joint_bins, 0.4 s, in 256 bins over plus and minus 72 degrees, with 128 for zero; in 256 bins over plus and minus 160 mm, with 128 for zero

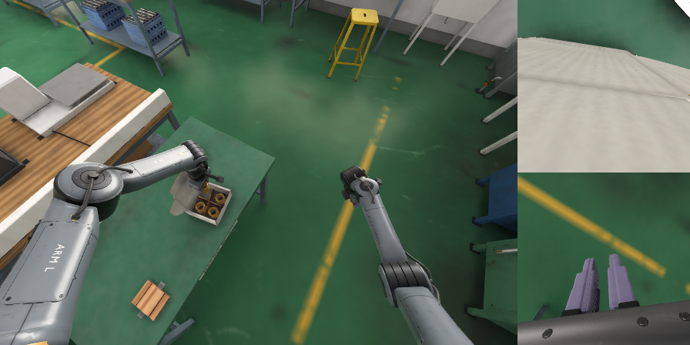R joints 24 20 -13 57 -20 -90 -81, 504 -435 900, -17 -40 -90, -95 -16 26, 16. L joints 78 18 -126 58 -53 2 -156, 572 253 934, 6 14 -99, 92 -38 0, 44. Torso joints 632. Base. Head 0 63. Camera 223 0 1745, 45 0 -89, 0 -100 0

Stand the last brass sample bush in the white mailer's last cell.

128 128 128 128 128 128 128 43 123 124 126 118 131 130 125 94 128 128 128 128 128 128
